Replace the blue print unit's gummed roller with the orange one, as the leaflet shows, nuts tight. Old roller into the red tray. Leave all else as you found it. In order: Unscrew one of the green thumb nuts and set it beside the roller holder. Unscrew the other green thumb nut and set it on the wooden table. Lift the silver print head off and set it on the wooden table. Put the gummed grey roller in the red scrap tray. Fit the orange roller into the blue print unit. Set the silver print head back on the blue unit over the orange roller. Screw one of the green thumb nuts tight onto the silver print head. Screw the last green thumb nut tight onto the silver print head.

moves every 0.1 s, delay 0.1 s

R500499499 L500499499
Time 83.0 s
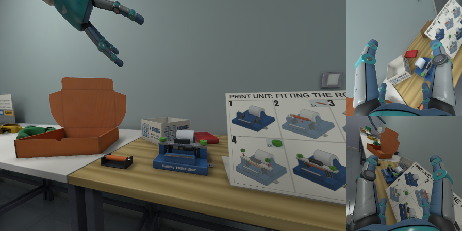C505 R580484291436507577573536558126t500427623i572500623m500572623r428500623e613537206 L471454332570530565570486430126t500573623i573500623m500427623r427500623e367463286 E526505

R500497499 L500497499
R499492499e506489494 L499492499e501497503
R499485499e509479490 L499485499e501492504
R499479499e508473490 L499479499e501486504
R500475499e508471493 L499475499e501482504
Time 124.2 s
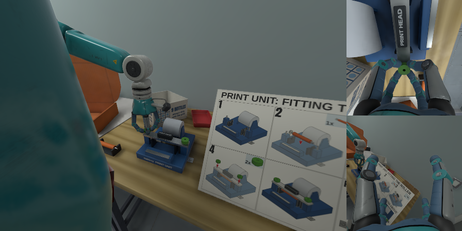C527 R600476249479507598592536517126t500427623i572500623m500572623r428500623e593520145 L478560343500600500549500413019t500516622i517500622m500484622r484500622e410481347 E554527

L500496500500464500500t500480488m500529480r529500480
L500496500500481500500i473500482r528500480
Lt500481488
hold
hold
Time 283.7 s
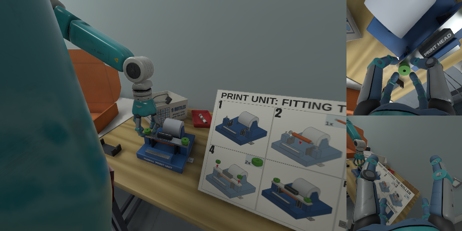C527 R600477249479507598592536517126t500427623i572500623m500572623r428500623e593521145 L478561344500600500598500481037t500526623i525500623m500475623r474500623e415471350 E554527

L499499500500443500500
L499499499500444499500
L499499499500444499500
L500499500499444500500e500502500
L500499500499443500500
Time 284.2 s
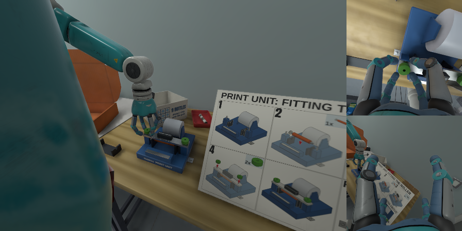C527 R600476249479507598592536517126t500427623i572500623m500572623r428500623e593520145 L478560344500600500566500575037t500525624i525500623m500475623r475500623e415472350 E554527

L500498500500443500500
L499498500500444500500
L499499499500444499500
L500499499500444499500
L500499500500443500500t500495500i496500501m500505500r505500500
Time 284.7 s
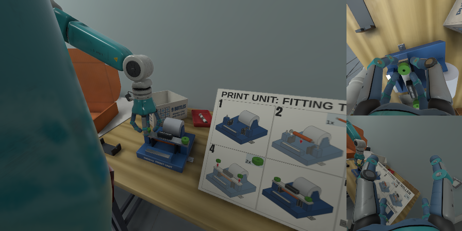C527 R600476249479507598592536517126t500427623i572500623m500572623r428500623e594520145 L478560344500600500468500595037t500525624i525500623m500475623r475500623e414473350 E554527

L500499500500444500500t500494500m500506500r506500500
L499499500500448500500t500494500i495500500m500506500r506500500e500501500
L500499500500468500500t500495500i494500500m500505500r506500500
L500499500500488500500t500495498i492500497m500507497r507500497
Lt500487494i482500491m500518491r518500491
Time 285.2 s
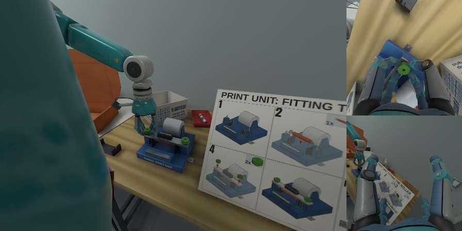C527 R600476249479507598592536517126t500427623i572500623m500572623r428500623e593520145 L478560344500600500414499551023t500518623i519500623m500482623r483500623e414474350 E554527

Lt500489495i485500493m500515493r514500493
L500498500500504500500t500492496i489500495m500512495r511500495
L500498500500523500500t500492496i488500495
L500498499500544500500
L500498499500554500500r510500495
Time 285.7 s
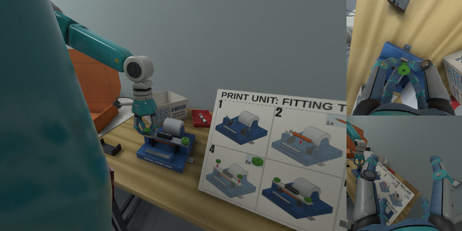C527 R600476249479507598592536517126t500427623i572500623m500572623r428500623e593520145 L478560344500600500435500576020t500517623i518500623m500483623r484500622e414474350 E554527

L499498500500556500500
L499498500500557500500
L499498500501556500500i489500495
L499498500501556500500
L500498500500556500500
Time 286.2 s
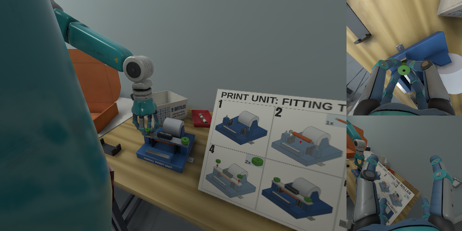C527 R600476249479507598592536517126t500427623i572500623m500572623r428500623e593520145 L478560344500600500532500595020t500517623i517500623m500483623r484500622e414472350 E554527

L500498500500557501500t500491496i487500494m500514493r512500494
L499498500501556500500t500492496i489500495m500512494r511500495
L499498500501556500500
L500498500500556500500t500491495i488500494m500513493r512500494
L500498501500556500500t500490495i486500493m500515492r514500493
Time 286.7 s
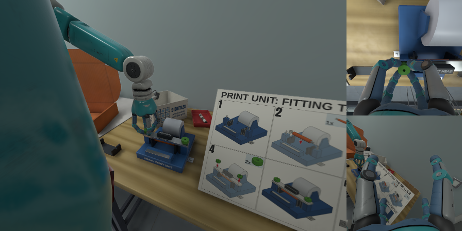C527 R600476249479507598592536517126t500427623i572500623m500572623r428500623e593520145 L478560343500600500598500520020t500516623i517500623m500483623r484500622e415471350 E554527

L500498501500556500500t500491496i487500494m500514493r513500494
L500498501501556500500t500488494i484500492m500517491r516500492e503496501
L500498501501557500500i483500491m500518490r517500491
L500498501501557500500
L500498500500557500500m500518491
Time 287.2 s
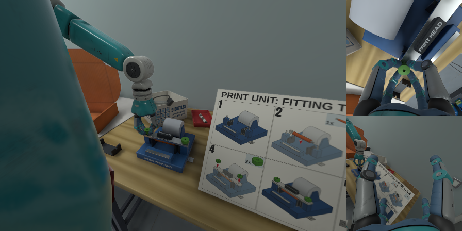C527 R600476249479507598592536517126t500427623i572500623m500572623r428500623e593520145 L478560344500600500567500426020t500517623i517500622m500483622r484500622e416470351 E554527

L500498500500556500500i484500492
L500498500500556500500
L500498500501557500500t500489495i486500493m499515493r515500493
L501498500501556500500t500488494i484500492m499517491r516500492
L501498500500556500500t500492496i490500495m499511494r510500495
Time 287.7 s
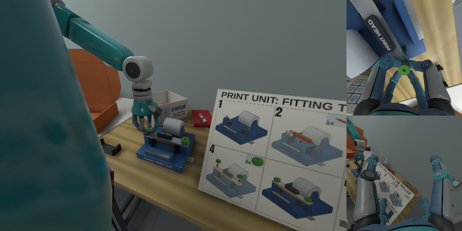C527 R600476249479507598592536517126t500427623i572500623m500572623r428500623e593520145 L478560344500600500470500405020t500517623i517500623m500483623r484500622e416469351 E554527

L500498500500557500500t500493497i492500496m499509496r509500496
L500498500500557500500t500498499i497500499m500503499r503500499
L501498500500549500500t500501500i501500500m500499500r499500500
L500498500500510500500t500502500i502500500m500498500r498500500
L500499500500469500500t500503500i503500500m500497500r497500500e502498501
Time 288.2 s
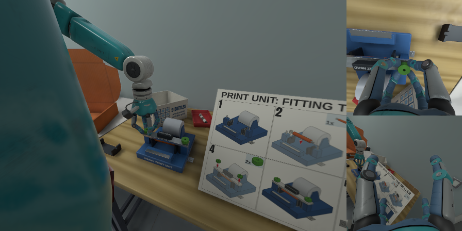C527 R600476249479507598592536517126t500427623i572500623m500572623r428500623e593520145 L478560344500600500412500452024t500519623i519500623m500482623r482500623e417468351 E554527

L500499499500448500500t500503500i504500500m500496500r496500500
L500499499500444500500t500506500i505500500m500494500r494500500
L499499499500444500500
L499499500500444500500r496500500
L499499499500443499500t500501500m500498500
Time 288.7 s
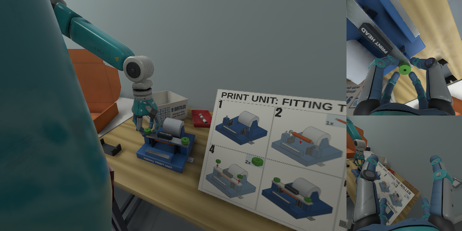C527 R600476249479507598592536517126t500427623i572500623m500572623r428500623e593520145 L478560344500600500493500400036t500525623i524500623m500476623r476500623e417469351 E554527

L500499499500443499500i501500500
L499499500499444500500
L499499500499444500500
L499499499500444500500
L500498500500444499500
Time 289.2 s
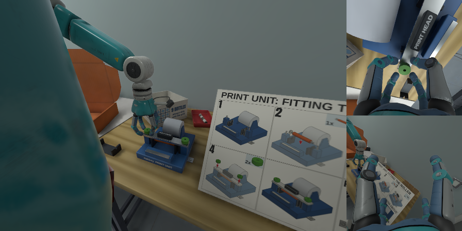C527 R600476249479507598592536517126t500427623i572500623m500572623r428500623e593520145 L478560344500600500583500443038t500526623i525500623m500475623r475500623e416470351 E554527

L500498500500444499500
L500499500500443500500
L499499499500444500500
L499499500500444500500
L499499500500444500500e500501500
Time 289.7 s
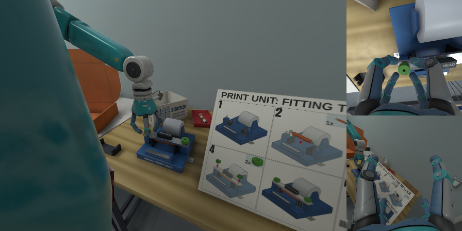C527 R600476249479507598592536517126t500427623i572500623m500572623r428500623e593520145 L478560344500600500590500543038t500526623i525500623m500475623r475500623e415472350 E554527

L500499500500444500500
L500498500500443499500
L500499499500443499500
L500499499500444500500
L499499499499444500500
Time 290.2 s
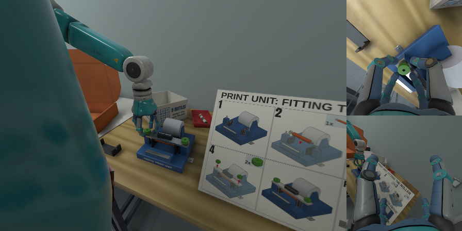C527 R600477249479507598592536517126t500427623i572500623m500572623r428500623e593521145 L478561344500600500509500600038t500526623i525500623m500475623r475500623e414473350 E554527

L499498500500444500500e500499500
L499499500500443500500t500495500i496500500m500504500r504500500
L500499500500444499500i495500500
L500499500500448499500t500495500i495500500m500505500r504500500
L500498500500467500500t500495500i495500500m500505500r505500500
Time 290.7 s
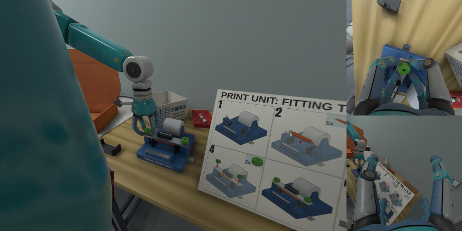C527 R600476249479507598592536517126t500427623i572500623m500572623r428500623e593520145 L478560344500600500420500560029t500521623i521500623m500478623r478500623e413474349 E554527

Lt500496500i495500500m500505500
L500499500500498500500t500499500i499500500m500501500r501500500
Lt500493497i490500496m500509496r509500496
L500499500500504500500t500488494i484500491m500516492r515500492
L500499500500522500500t500488494i483500491m500516492r515500492
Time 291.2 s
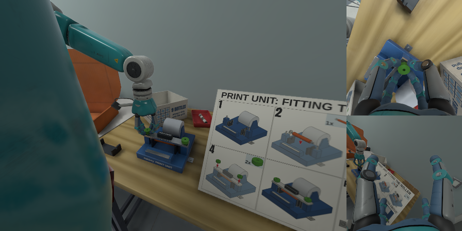C527 R600476249479507598592536517126t500427623i572500623m500572623r428500623e593520145 L478560344500600500415500553021t500517623i517500623m500483622r483500622e414474349 E554527

L500499500500541500500i485500492r513500494
L500499500500552500500r513500494
L500499500500553500500i484500492
L500499500500554500500
L500499500501553500500
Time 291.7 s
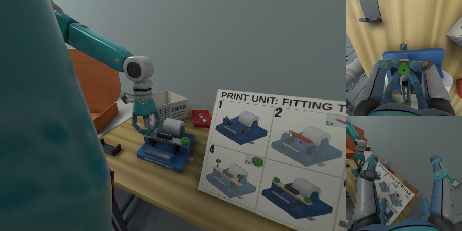C527 R600476249479507598592536517126t500427623i572500623m500572623r428500623e593520145 L478561344500600500487500599020t500516623i517500622m500483622r484500622e414473350 E554527

L500499500501553500500
L500498500500554500500
L500499500500554500500
L500499500500554500500
L499498500501553500500t500488494i482500491m500518491r516500492
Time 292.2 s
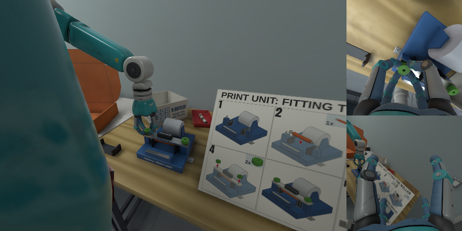C527 R600476249479507598592536517126t500427623i572500623m500572623r428500623e593520145 L478561344500600500575500566020t500516622i517500622m500483622r484500622e415472350 E554527

L500499500501554500500t500490494i485500492m500515492r513500493
L500499500500554501500
L500498500500554501500t500488494i483500491m500517491r516500492
L500498500500553500500t500485492i478500487m500522487r520500488
L500498500500554500500t500484491i477500486m500523486r522500487
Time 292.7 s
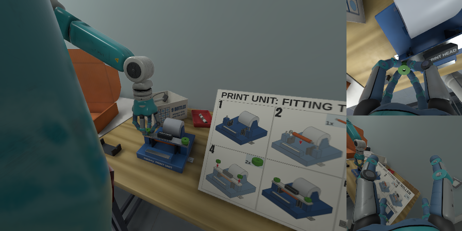C527 R600476249479507598592536517126t500427623i572500623m500572623r428500623e593520145 L478561343500600500596500473020t500516622i517500622m500483622r484500621e415471350 E554527

L500498500500554500500t500476485i467500476m500533476r531500478e502495501
L500498500500554500500t500473481i464500470m500536470r535500472
L500498500501554500500t500471477i461500465m500539465r537500467
L500498500501554500500t500471478i462500466m500538466r537500468
L500498501500555500500t500472479i462500467m500538467
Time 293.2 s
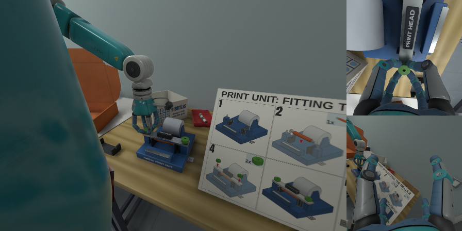C527 R600476249479507598592536517126t500427623i572500623m500572623r428500623e594520145 L478560343500600500531500405018t500515622i516500622m500484622r484500621e416469351 E554527

L500498501500552500500i462500466
L500498501500533500500
L500498500500513500500
hold
hold
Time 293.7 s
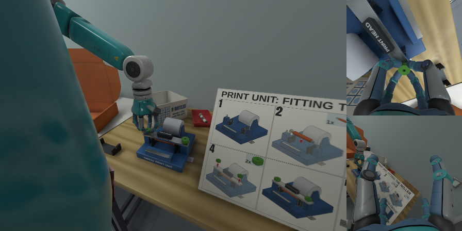C527 R600476249479507598592536517126t500427623i572500623m500572623r428500623e594520145 L478560343500600500484500401019t500516622i516500622m500484622r484500621e416468351 E554527

Lt500484491i477500486m500523486r522500487
Lt500501500i499500500m500501500r501500500
L500497500t500501500i501500500m500499500r499500500
L500498500t500502500i502500500m500498500r498500500
Li502500499m500498499r499500499
hold
Lt500500499m500499500
hold
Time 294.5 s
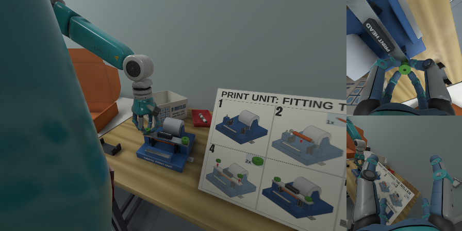C527 R600476249479507598592536517126t500427623i572500623m500572623r428500623e594520145 L478560344500600500483500402026t500520622i519500622m500481622r480500622e416468351 E554527

Lt500509500i509500501m500491501r492500501
L499498500t500514500i513500501m500488501r487500501
L499493500t500511501m500489501r489500501
L500485499r493500501
L498476499m500496500
L496468501500498500500i502500500m500498500
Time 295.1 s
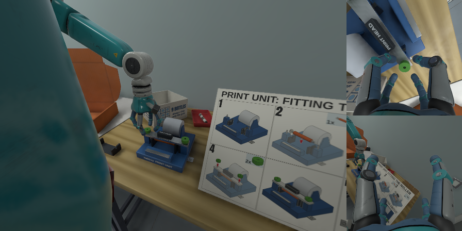C527 R600476249479507598592536517126t500427623i572500623m500572623r428500623e594520145 L478556343500600500482500402051t500532623i532500623m500469623r468500623e415463350 E554527

L489467504500494500500r499500500
L479472508500489500500
L472479510500485500500
L470485511500483500500
L475490510500485500500
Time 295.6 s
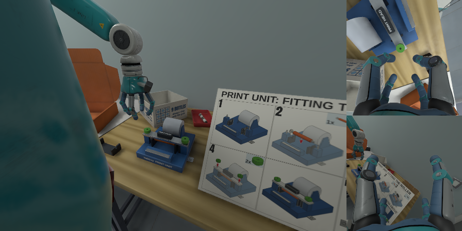C527 R600476249479507598592536517126t500427623i572500623m500572623r428500623e594520145 L468542347500600500501500400052t500533623i533500623m500467623r467500623e411442340 E554527

L482494507500490500500
L490497504500495500500
L495498502500498500500
hold
hold
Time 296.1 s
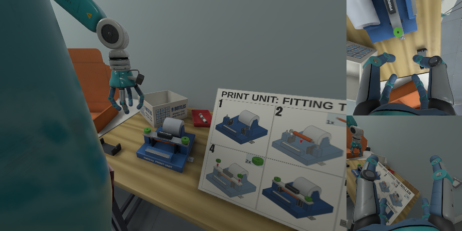C527 R600476249479507598592536517126t500427623i572500623m500572623r428500623e594520145 L462540350500600500514500401052t500533623i533500623m500467623r467500623e410437336 E554527

hold
hold
L500499499
hold
hold
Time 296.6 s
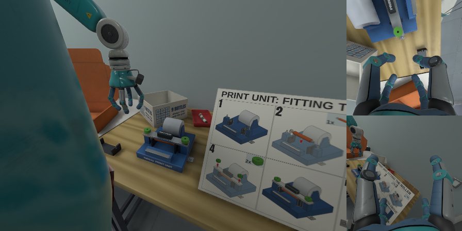C527 R600476249479507598592536517126t500427623i572500623m500572623r428500623e594520145 L462540350500600500514500401052t500533623i533500623m500467623r467500623e410437336 E554527

hold
hold
hold
hold
hold
